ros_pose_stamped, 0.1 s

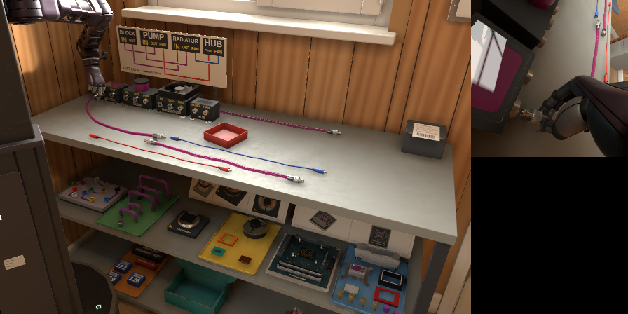R 448 -383 40, 25 25 -93, -92 -22 -31, 7, tips 8 28 104, 20 45 105, 6 49 106, -9 36 47, -18 35 43. Base. Camera -1130 -87 592, 75 -45 -48, -51 -86 2
pose: {position: {x: 0.4480, y: -0.3829, z: 0.0399}, orientation: {x: -0.782, y: 0.597, z: -0.023, w: 0.180}}
gripper: {position: 0.0067}
thumb: {thumb_x: 0.0077, thumb_y: 0.0277, thumb_z: 0.1041}
index: {index_x: 0.0201, index_y: 0.0448, index_z: 0.1054}
middle: {middle_x: 0.0062, middle_y: 0.0494, middle_z: 0.1061}
ring: {ring_x: -0.0085, ring_y: 0.0362, ring_z: 0.0469}
little: {little_x: -0.0184, little_y: 0.0347, little_z: 0.0428}
base: {forward: 0.0000, left: 0.0000, turn_left: 0.000}

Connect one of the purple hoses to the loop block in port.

pose: {position: {x: 0.4525, y: -0.3880, z: 0.0390}, orientation: {x: -0.770, y: 0.611, z: -0.017, w: 0.184}}
gripper: {position: 0.0000}
thumb: {thumb_x: 0.0187, thumb_y: 0.0699, thumb_z: 0.0791}
index: {index_x: 0.0146, index_y: 0.0237, index_z: 0.0937}
middle: {middle_x: 0.0033, middle_y: 0.0267, middle_z: 0.0926}
ring: {ring_x: -0.0087, ring_y: 0.0364, ring_z: 0.0468}
little: {little_x: -0.0178, little_y: 0.0340, little_z: 0.0436}
base: {forward: -0.0001, left: 0.0000, turn_left: 0.000}
